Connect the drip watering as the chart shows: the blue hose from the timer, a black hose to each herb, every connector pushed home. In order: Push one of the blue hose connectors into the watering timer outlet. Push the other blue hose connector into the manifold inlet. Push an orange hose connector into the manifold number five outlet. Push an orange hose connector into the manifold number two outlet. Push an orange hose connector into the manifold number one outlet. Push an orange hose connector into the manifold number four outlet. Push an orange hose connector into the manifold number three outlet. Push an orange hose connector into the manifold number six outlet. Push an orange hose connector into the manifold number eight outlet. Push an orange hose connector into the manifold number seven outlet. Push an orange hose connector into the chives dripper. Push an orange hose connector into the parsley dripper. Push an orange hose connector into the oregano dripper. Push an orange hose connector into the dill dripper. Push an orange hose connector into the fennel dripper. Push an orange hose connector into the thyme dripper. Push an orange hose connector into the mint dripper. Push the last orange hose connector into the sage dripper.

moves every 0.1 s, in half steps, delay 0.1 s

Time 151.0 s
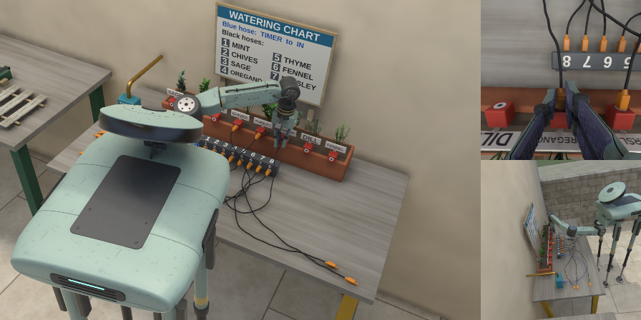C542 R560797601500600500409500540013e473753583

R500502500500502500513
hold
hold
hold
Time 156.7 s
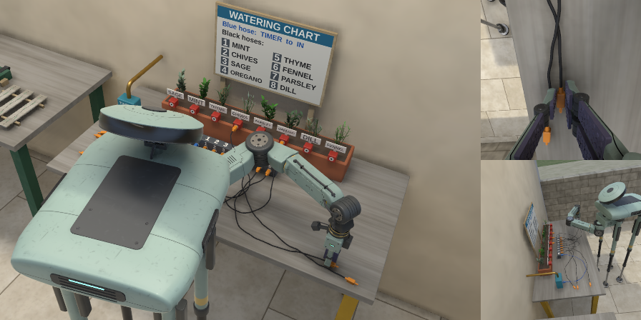C542 R596822486500600500548500588013e536765553

R498420508500470500500e489450494
R495412525500462500500
R488424549500460500500
R483446574500458502500
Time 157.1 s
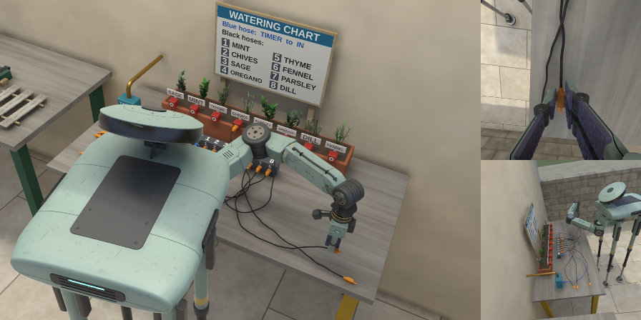C542 R596806489501600500527500596013e533756553

R480472588500460502500
R479486596500460500500e441486549
R479488596500462500500e440484545
R477490595502462502500e441488541
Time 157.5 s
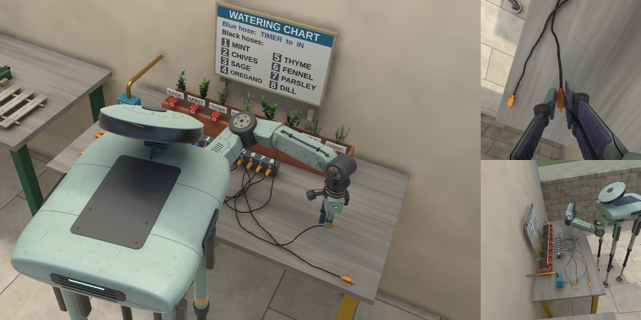C542 R591799508501600500498500600013e522752562

R476490597502460502500e441494539
R478490600502460500500e440492535
R478490598500460500500e443494531
R479490596500460500500e445496528
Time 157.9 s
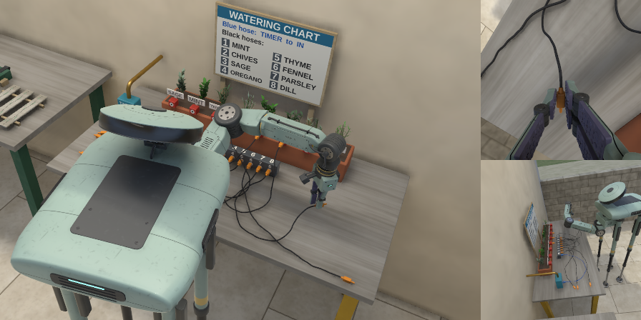C542 R587797528500600500469500595013e510750570

R479490596500460500500e446494524
R476490597502460500500e447492520
R476490597502460500500e452494517
R479490596500462500500e458496514
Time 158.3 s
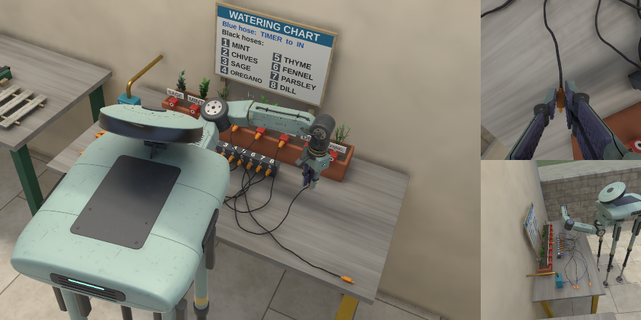C542 R581795551500600500440500580013e496749577

R478490598500460500500e459496512
R480492598500460500500e468496508
R487496595502462500500e478500506
R501508594502462500500e497506504
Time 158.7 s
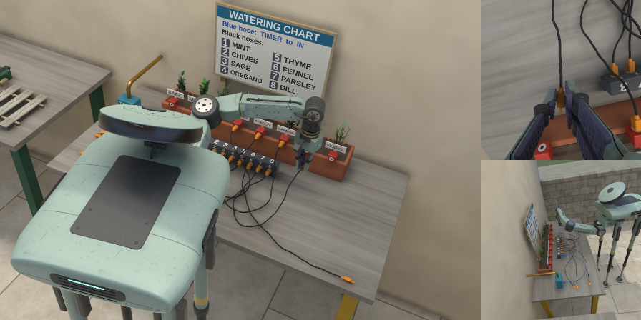C542 R578793569500600499422501562013e490749578

R516520585502464500500e516510501
R520522563500474500500e520512500
R518518542500484500500
R511510518
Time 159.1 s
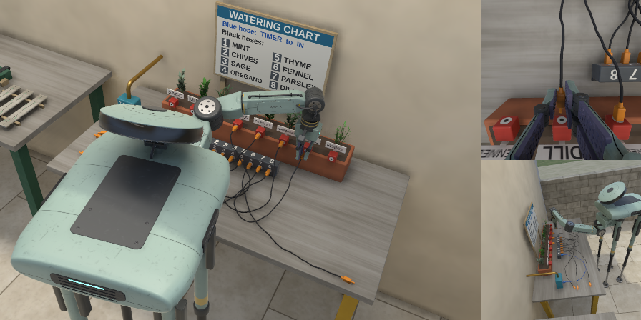C542 R580797585500600499410500543013e491751579

R503502505502498498500
hold
hold
hold
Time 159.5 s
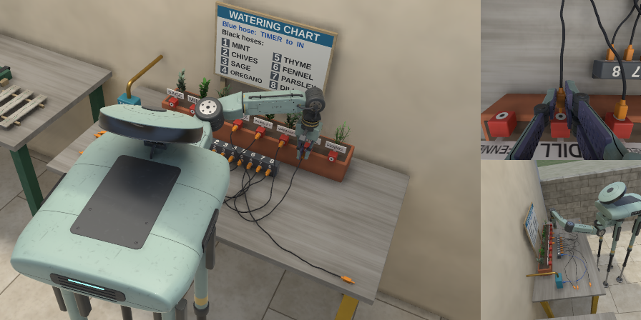C542 R581797587500600500409500541013e492751579

hold
R502500498
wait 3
R500500502
R499500504
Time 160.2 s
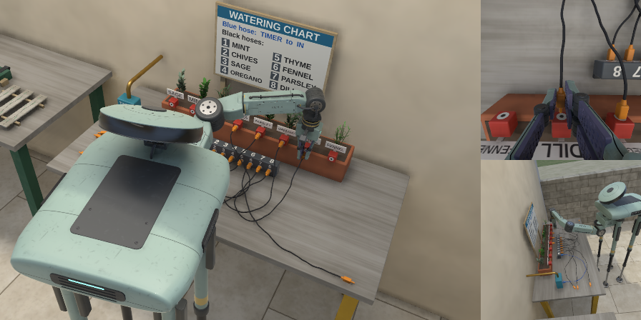C542 R581797586500600500409500541013e492752579

R499500506500500502500
R501500506
R504500509
R506500511
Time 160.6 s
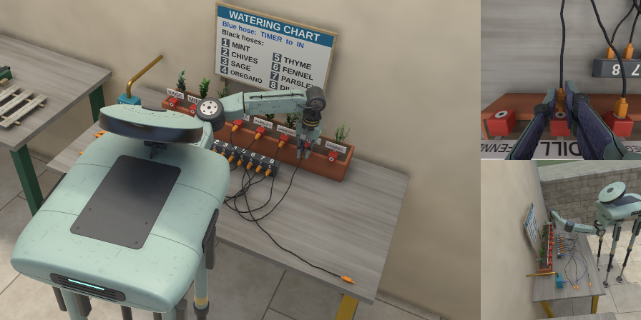C542 R581797588500600500409500541013e493752579

R505500515
R507500516
R509502518
R509502518
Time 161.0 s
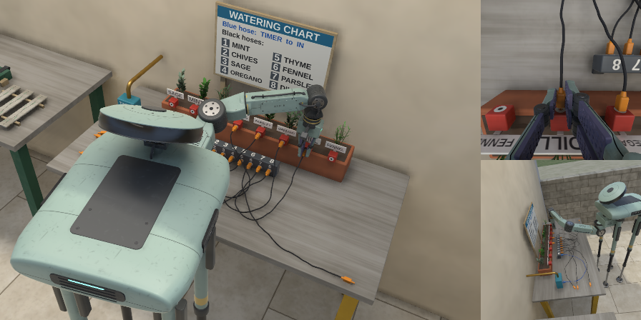C542 R582797590499600499409499542013e495752578

R509502516
hold
R501502504
R498502498
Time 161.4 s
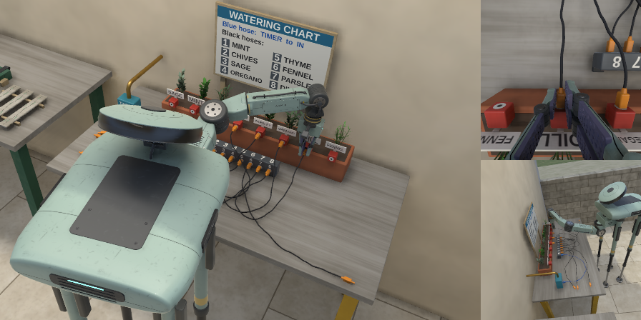C542 R583797591498600499409499541013e496753578

hold
hold
R498500498500500500515
R498500498500500500513
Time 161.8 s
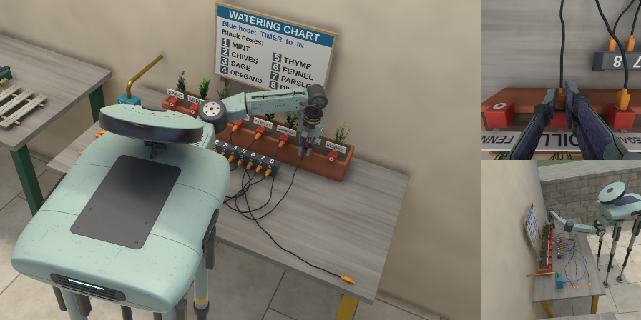C542 R583797591500600500409500541013e495753578

hold
hold
R500498500
R500486498
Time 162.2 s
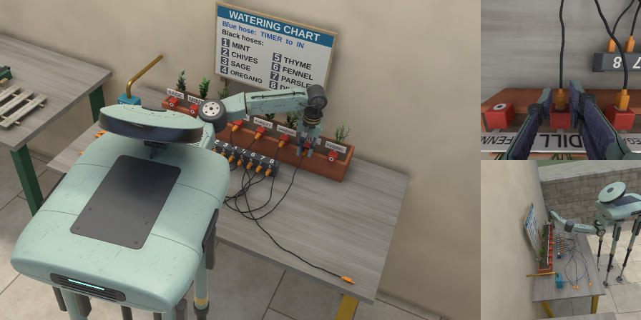C542 R583797591500600500409500541026e495753578

R500470492500502500500
R503464466500514500500e504476489
R508468438500528500500e507476487
R517486414500536500500e512488490
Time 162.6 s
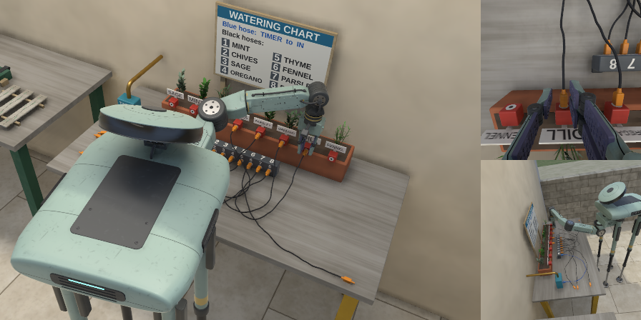C542 R583792586500600500412500547026e495750577

R522508402500538500500e518500493
R523520395500540500500e524506495
R521520394498540500500e528506491
R522520392498540500500
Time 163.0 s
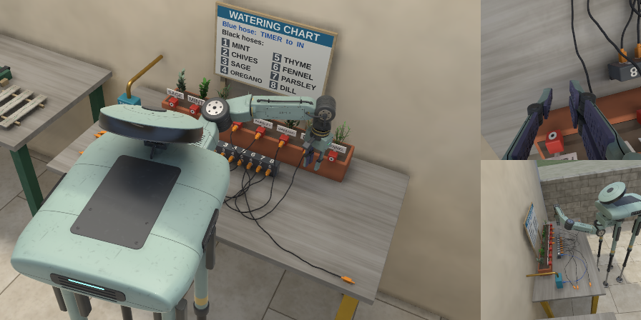C542 R587793566500600501428499570026e498749575

R523520395498540502500
R523520396500540502500
R523520395500540500500e547506477
R523520396498538500500e546504475
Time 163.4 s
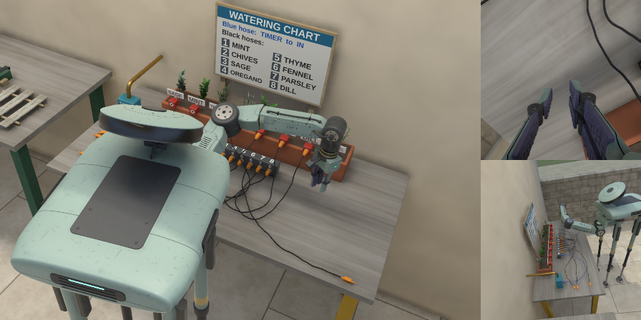C542 R592797543499600501452499588026e507751572

R521518398498538500500
R523520396498538500500
R523520395500538500500
R522518398500538500500e555510458
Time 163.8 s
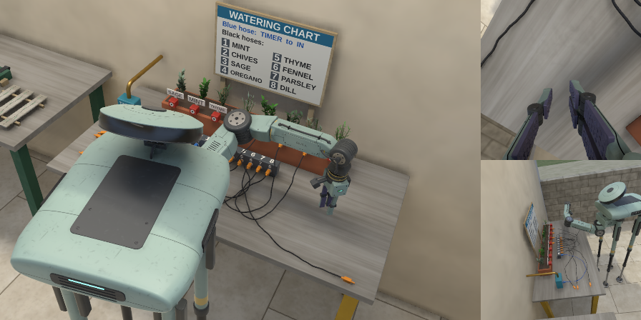C542 R597801521499600500478500598026e518753566

R521520394498540500500e554506454
R522520398498538500500e555512450
R523520396500538498500e556514444
R523520396500538498500e553514441
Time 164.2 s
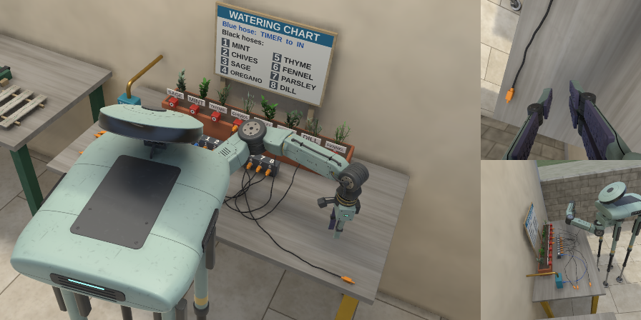C542 R601805499499600500506500600026e530755556

R521518396498540500500e551514437
R522522400498538500500e548516436
R521524408500534500500e541516437
R513528435500526498500
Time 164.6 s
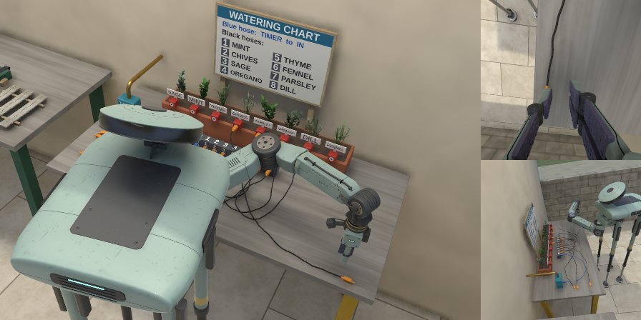C542 R606810478499600500534500594026e541758543

R507528467498518498500
R502518490
hold
R500500500500500500500
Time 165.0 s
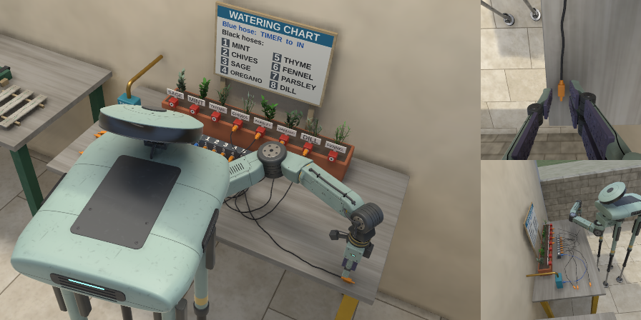C542 R607814471500600500544500590026e545762536

hold
hold
R500508502
R500520502
R502534502
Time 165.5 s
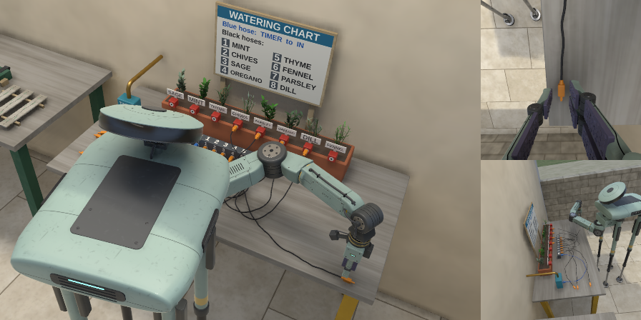C542 R607815471500600500544500590026e545762536

R502542502500502500500
R500538502
R500526502
R500512500e500498500
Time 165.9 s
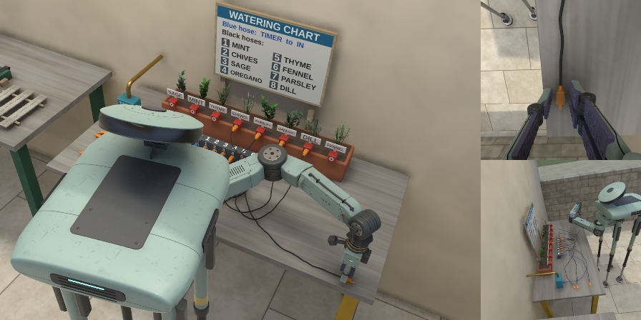C542 R607823472500600500545500589026e546766537

hold
hold
R500500500500500500474
hold
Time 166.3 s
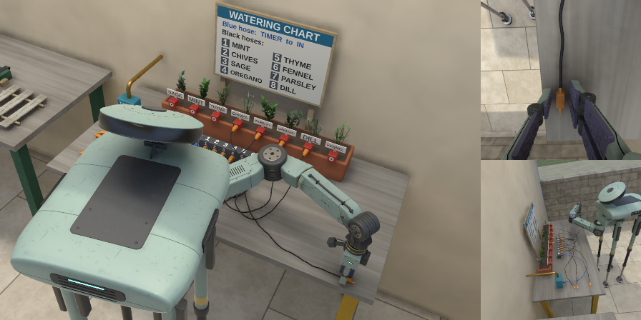C542 R607824471500600500545500589026e546766538

hold
hold
hold
hold
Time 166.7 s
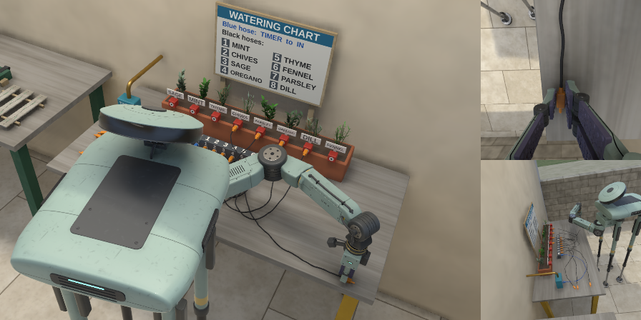C542 R607824471500600500545500589013e546766537

hold
hold
R500484500500496500500
R500464500500492500500
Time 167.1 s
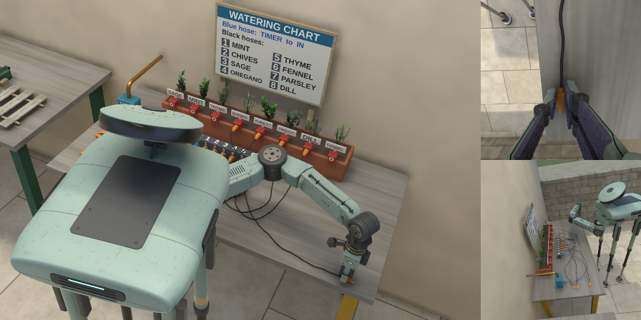C542 R607824471500600500545500589013e546766538

R500436502500480500500
R498416508500470500500e488456498
R496414528500464500500e482450507
R496422550500460500500e473456523
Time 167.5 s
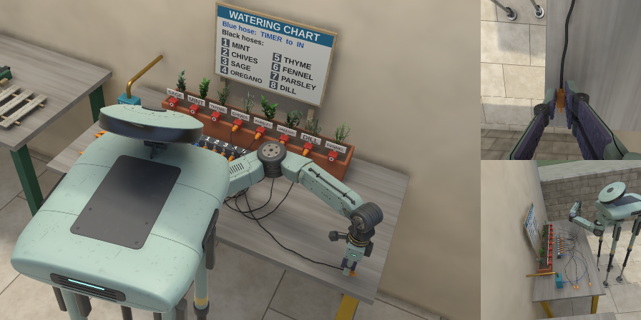C542 R607813472500600500533500594013e545760537

R493448576500460500500e467472540
R491468594500460500500e461480553
R490484602500460502500e456488558
R492488602500460502500e456492554
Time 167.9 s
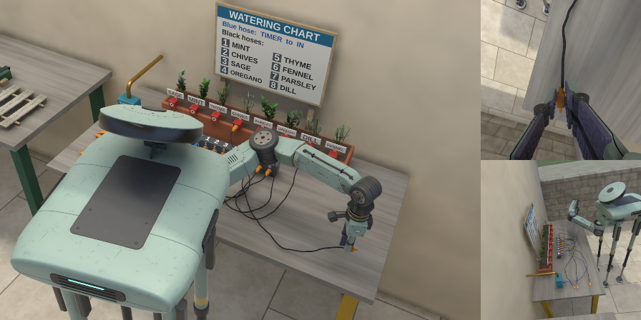C542 R606800486501600500505500600013e538753545

R490492602502462500500e455492550
R490492598502462500500e456494546
R490490600500462500500e457492542
R490488600500462500500e458492538
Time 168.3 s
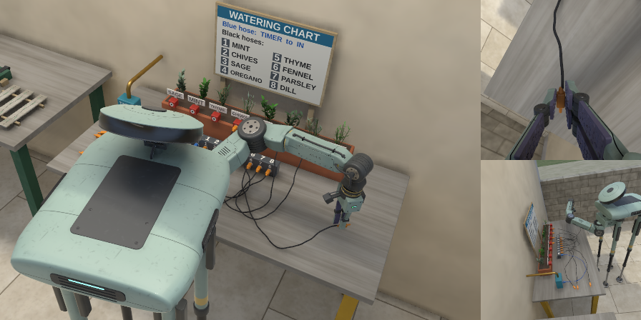C542 R604798508500600500476500597013e528752556

R490490600502462500500e459492533
R491490604502460500500e459492531
R492490602500460500500e462494527
R490490602500460500500e464496525
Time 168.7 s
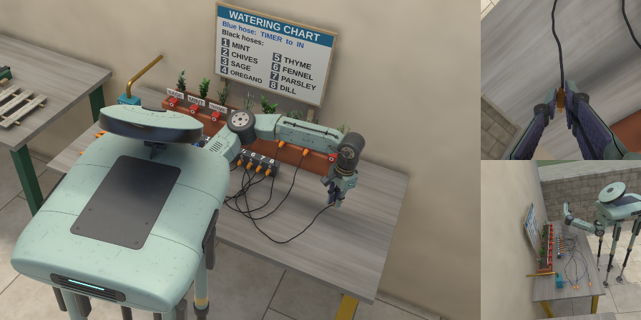C542 R602796529500600500450500587013e520750563

R489490598500462500500e471496521
R490490602502462500500e472498519
R492492602502462500500e479498514
R498498600500462500500e488500508
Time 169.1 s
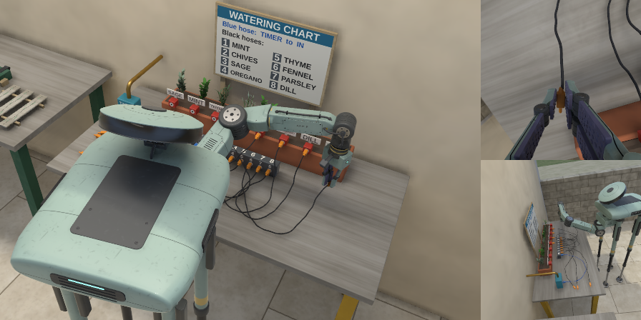C542 R600794551500600500428500569013e513750568

R511508598500460500500
R521520588502464500500
R522522562502476500500
R516516540502486498500
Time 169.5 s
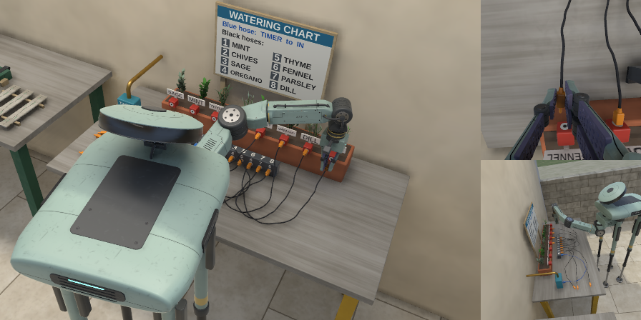C542 R601795571500600499412500547013e513752569

R511508518502494498500
hold
hold
hold
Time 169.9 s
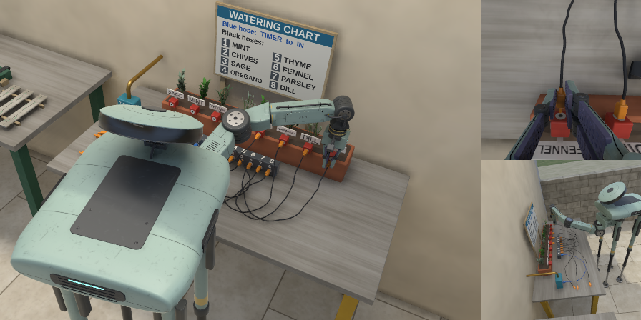C542 R604797576500600500409500540013e515754568

R499500504
R501500506
R504500511
R505500513
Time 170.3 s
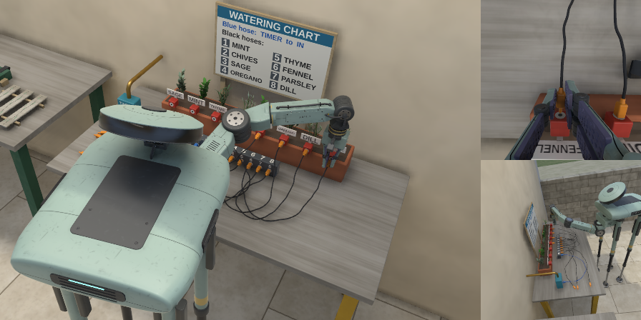C542 R604797577500600500409500541013e515754568

R507500516
R507500516500498500500
R509500516
R509502518
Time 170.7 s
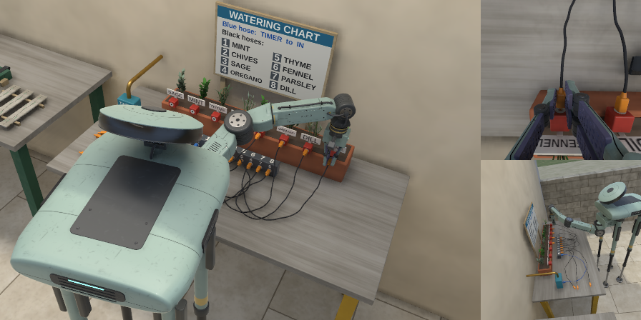C542 R605797579500600499408500540013e518755567

R509502518
hold
R501502504e491490502
R498502500
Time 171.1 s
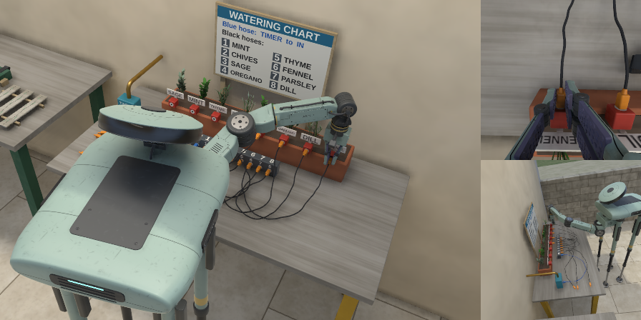C542 R606797580499600499408500540013e520755566

R498502498
hold
hold
R498500500500500500514
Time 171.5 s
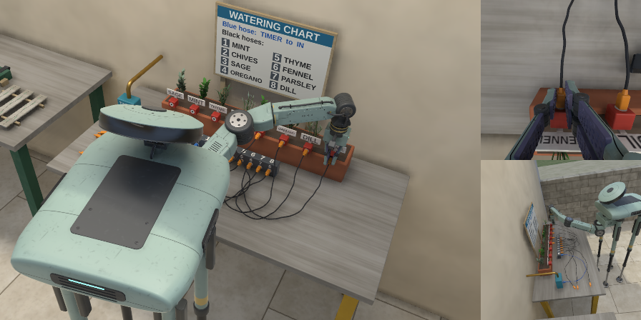C542 R606797580500600500408500540013e518754567

R498500500500500500513
hold
hold
hold
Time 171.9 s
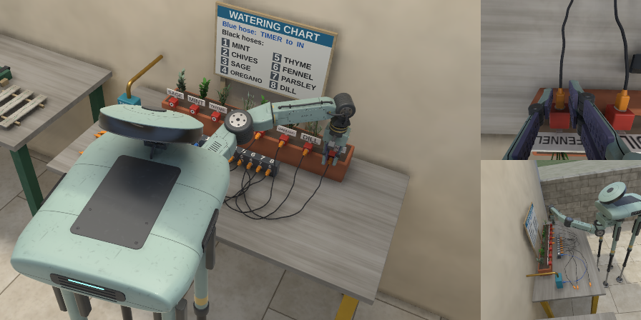C542 R605797580500600500408500540026e517754567

hold
R500492498
R499478496
R482462496500496500500
R454456503500488500500
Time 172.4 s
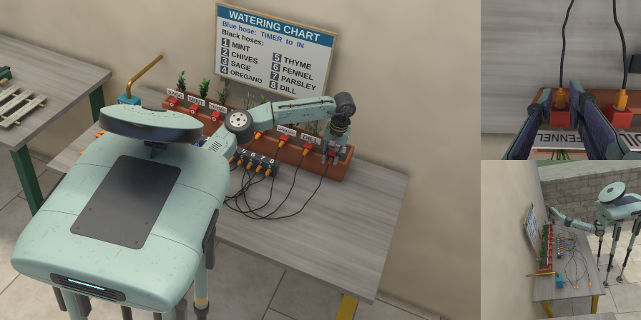C542 R605795580500600500408500540026e518753566

R426464514500484500500
R404480521500480500500e401476545
R393496525498480502500e389478543
R389500527498480502500e387482536
